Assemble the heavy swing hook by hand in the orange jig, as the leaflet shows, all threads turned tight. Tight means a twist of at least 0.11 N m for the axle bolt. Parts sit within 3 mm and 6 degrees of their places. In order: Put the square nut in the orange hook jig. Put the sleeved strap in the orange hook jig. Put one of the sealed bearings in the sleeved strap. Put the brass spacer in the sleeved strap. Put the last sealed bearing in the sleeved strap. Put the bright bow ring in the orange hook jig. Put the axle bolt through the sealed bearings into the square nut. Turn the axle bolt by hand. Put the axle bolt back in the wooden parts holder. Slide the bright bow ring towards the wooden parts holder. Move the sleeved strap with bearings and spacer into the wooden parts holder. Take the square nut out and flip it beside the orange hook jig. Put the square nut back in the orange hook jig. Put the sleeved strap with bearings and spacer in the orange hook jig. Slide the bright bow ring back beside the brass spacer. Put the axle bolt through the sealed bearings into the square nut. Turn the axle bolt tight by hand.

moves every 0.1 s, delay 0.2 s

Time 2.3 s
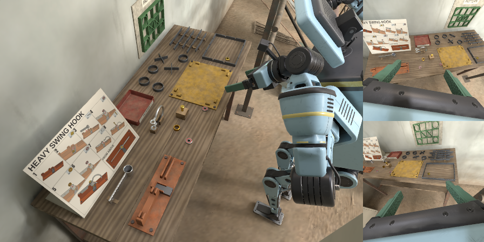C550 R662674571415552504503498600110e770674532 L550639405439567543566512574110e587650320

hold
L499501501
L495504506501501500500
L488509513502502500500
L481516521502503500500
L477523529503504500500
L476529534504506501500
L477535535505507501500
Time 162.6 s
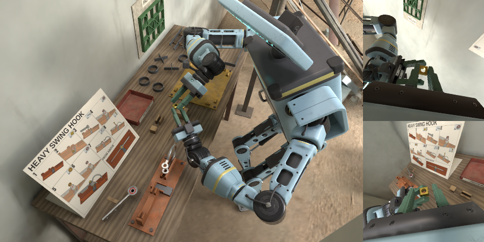C550 R498688425432557454456519588044e519676523 L499691424458457580412500453021e576704327

R499500500500500500460
R500500500500500500472
hold
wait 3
L500500500500500500515
hold
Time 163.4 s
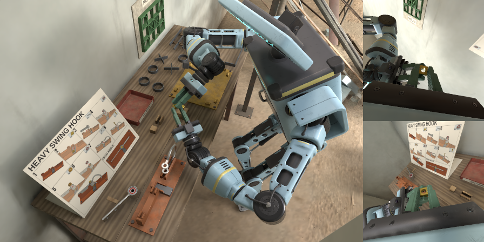C550 R498688425432557454456519588021e519676523 L499691424458457580412500453021e576704327

hold
hold
L501501497
L504504493
L508508485
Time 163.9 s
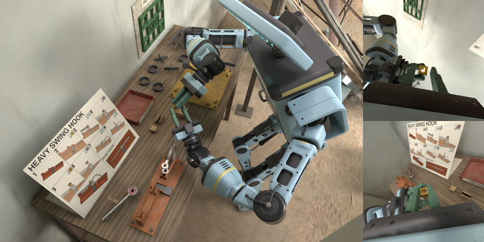C550 R498688425432557454456519588021e519676523 L499691424458457580412500453036e576704327

L513513476499500501500
L517515472495501503508
L518515474490503506500
L516512479486504509500
L512509485485504510500
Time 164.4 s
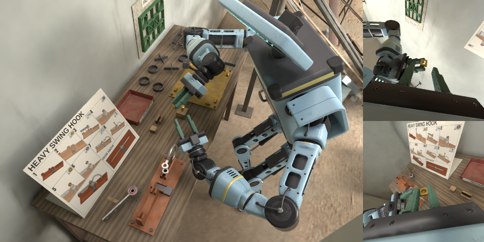C550 R498688424432557454456519588021e519676523 L506697413460461583411495454044e584701321

L511507488485504510500
L511507489484504510500
L510507488484504510500
L510507488484504510500
L510507488485504509500
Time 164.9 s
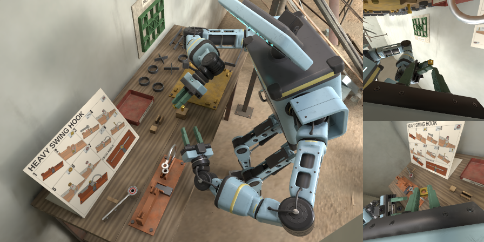C550 R498688425432557454456519588021e519676523 L512702405472480594412466466044e590691315

L510507488485504509500
L510507488484504510500
L509507487484504511500
L508507487485504511500
L507507487486504511500e507489497
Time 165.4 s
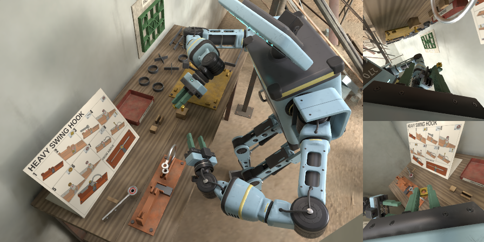C550 R498688424432557454456519588021e519676523 L518706398480505598419443486044e595684312

L506508487486504511500e507488497
L504508487486504511500
L503507487486504512500
L502507486487504513500
L502507486487505513500
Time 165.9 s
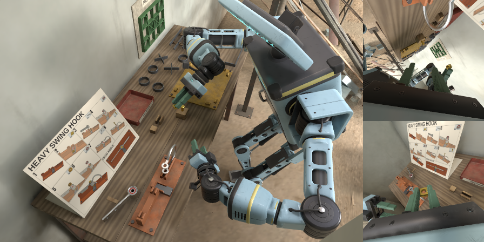C550 R498688425432557454456519588021e519676523 L521710391484528595433427510044e599678311

L501507486487505513500
L499507486488504513500
L498508486488504513500
L497507486488505513500
L497506486488505513500
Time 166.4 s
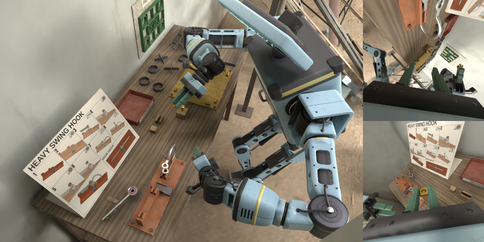C550 R498688425432557454456519588021e519676523 L522714383482546587454418534044e603676310

L496507486488504513500
L495507486489505514500
L495507486489505514500
L494507486489505514500
R500502498500499500500 L493507486489505514500
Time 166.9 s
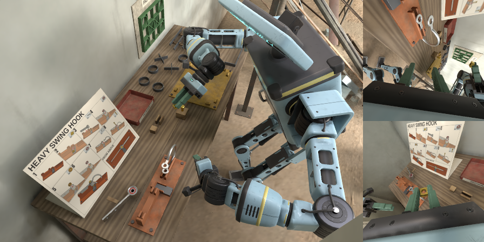C550 R498688425432557454456519588021e519676523 L519718375476559577480419555044e605675309

R501505494501498500500 L493507486489505513500
R503512486501495501500 L492506486489505514500
R505519477502491501500 L491506486489505514500
R507526469503487502500e500510486 L491506486490505514500
R508531463503485502500e501512483 L491506486490505514500
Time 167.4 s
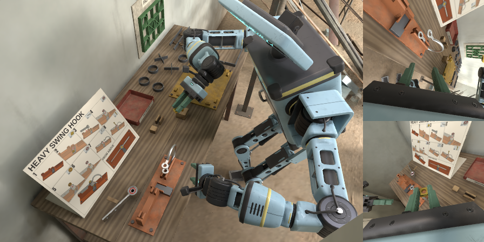C550 R499692420434557451451517585021e519678521 L516721367466567566507431573044e607675309

R509533459502484502500e502515480 L491506486489505514500
R510534458502483503500e503516478 L491506487489505514500
R510535458502483503500e504515477 L491506487489505514500
R510535458502483503500 L490505486489505514500
R510535459502483503500 L490505486489505514500
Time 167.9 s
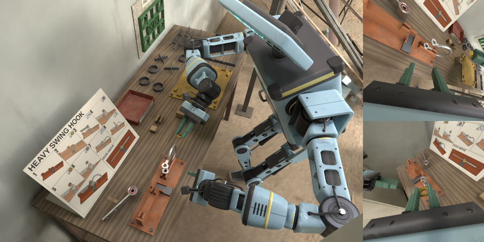C550 R503709399448558437428510568021e520685510 L511725360454569556530453583044e609675309

R510535459502483503500 L491505486490504514500
R509534461501483504500e507507473 L491505487490504513500
R509536465501485504500e509508473 L491505487489505513500
R506534474501489502500 L492504489490504512500
R504532484500493501500 L493503490492503510500
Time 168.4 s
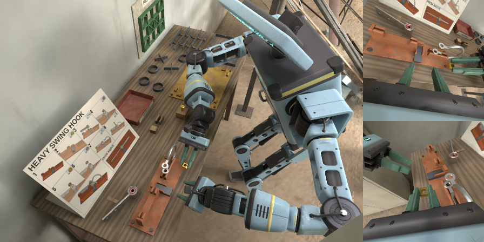C550 R508729376466558426410502543021e523691495 L505727352441566547547481586044e611676308

R502527492500496501500 L495503493494502508500
R501518497 L496502495496501505500
R501510500 L498501497498501503500
R500504500
hold
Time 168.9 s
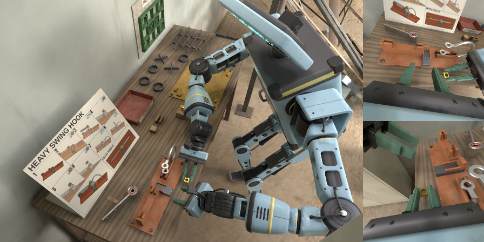C550 R510743370473558423406500534021e528698488 L502729348433562542552499585044e612677308

R500500500 L500500500
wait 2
R500503501
R499506501
R499508501
R499508501500500501500
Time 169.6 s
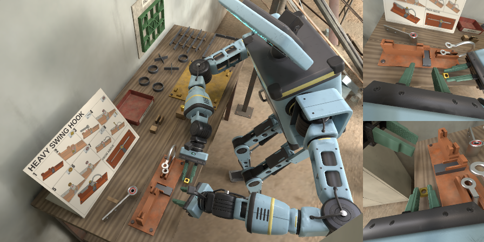C550 R510745370473558423406500534021e528699488 L502729347433561542552500585044e612677308

R498508501
R498506501
R500503500499500500500
R500501500
hold
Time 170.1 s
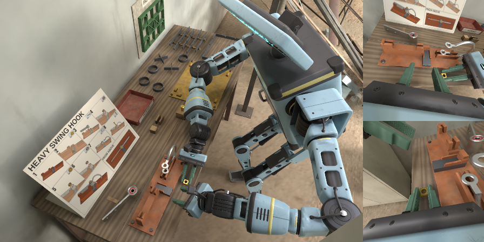C550 R509748371472557423406500534021e529702488 L502729347433561542552500585044e612677308

R500502500501500500514
hold
hold
hold
hold
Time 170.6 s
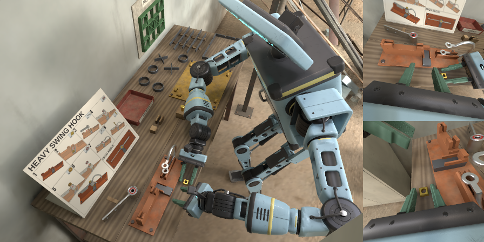C550 R509749371472557423406499534035e529702488 L502729347433561542552500585044e612677308

hold
R500494501e497494502
R501487503e495492505
R501477508e492487510
R502468512500501500500e489482515
R500460520500502500500e487478521
R498459527500503500500e487478527
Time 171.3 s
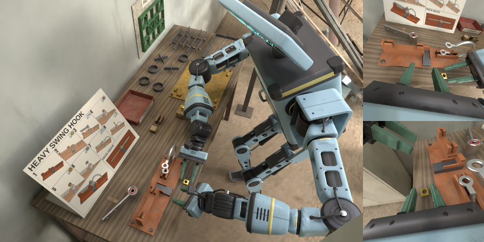C550 R510743372472557423406499534035e527699490 L502729347433561542552500585044e612677308

R495461535500505500500e488480533
R494469541500507499500e490483537 L500501501
R491476546500508499500 L502502504499499499500
R489483550500509500500 L506504509499497499500
R487490551500509500500 L512507517498495498500
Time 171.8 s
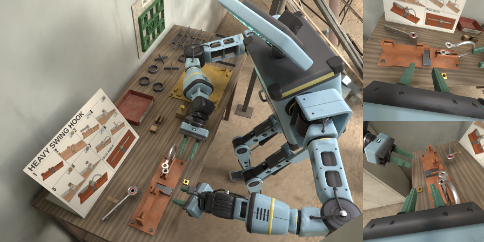C550 R508722389466557425409500541035e520688506 L502729348433561542552500585044e612677308

R487496550501509500500e502496542 L516510524498493496500
R488498547501509500500e504496539 L518512527498492495500
R488499545500509500500e507499537 L519513529498491496500
R488499545500509499500e509500538 L517513528498491496500
R487498549500509499500e511497540 L512513525499493497500
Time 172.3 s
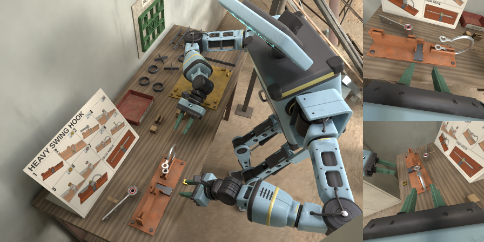C550 R502716416454557432417499556035e520686530 L509733358433566533544500590044e613677308

R487499552500510500500e514498542 L505514518499495498500
R487498553501510500500e517497542 L499512511
R487498553501510500500e520496541 L496508505500499499500
R486498553500510500500e523495540 L498505501
R486498553500510500500e525495539
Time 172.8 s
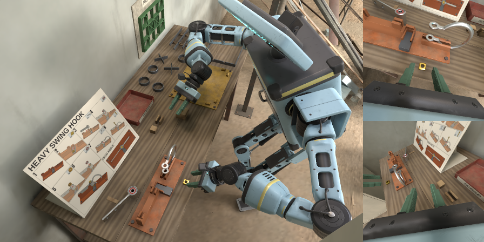C550 R495715444442557442429500570035e528685553 L514741370433570524533500594044e607681309

R487498553500510500500e527495537 L500500500
R488498553500510500500e529494535
R487498554500511500500e530493532
R487498553500510500500e531493529
R487498553501510500500e531493526
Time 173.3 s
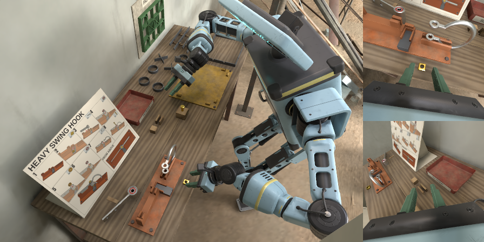C550 R488714473432557454444500583035e542682574 L513742370433571524533500594044e606681309

R487498553501510500500e530494522
R487498552500510500500e529493519
R489498547500509500500
R491497539500508500500
R493499530500506500500
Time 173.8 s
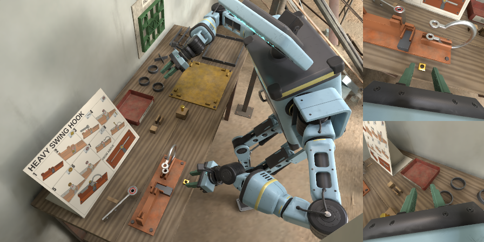C550 R481713503425557468460500592035e559678588 L513742370433571524533500594044e606681309

R495499520500504500500
R497500512
R499500505
hold
R500500500
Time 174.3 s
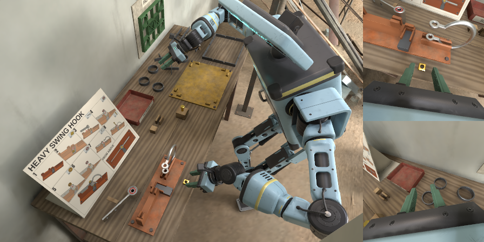C550 R477712517422557475469500595035e567677592 L513742370433571524533500594044e606681309

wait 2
L498503500
L495507501
L492511502
L491514502
L492512502
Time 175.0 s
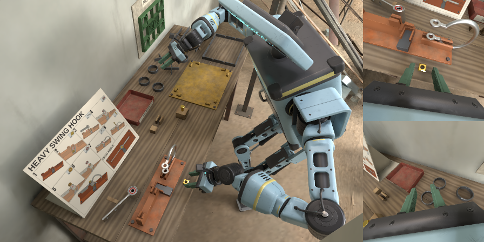C550 R477712518422557475469500595035e568677592 L512744370433571524533500594044e605682310

L494508501
hold
L500501500
hold
L500500500499500500460
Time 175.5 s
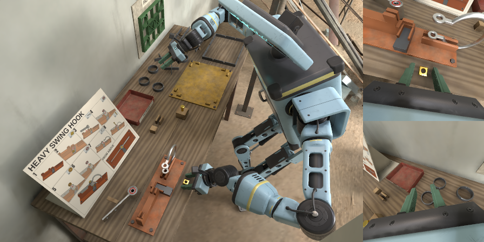C550 R477712518422557475469500595035e567677592 L509749371433571524533500594044e600684311

L499500500499500500460
L499500500500501500460
L500500500500500500470
L501500500500500500500
hold
hold
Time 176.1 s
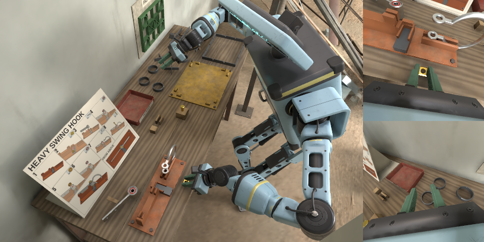C550 R477712518422557475469500595035e567677592 L508749371433571523533500594021e600684311

hold
L497496501
L493490502
L485482501
L479475497
L473475487500502500500
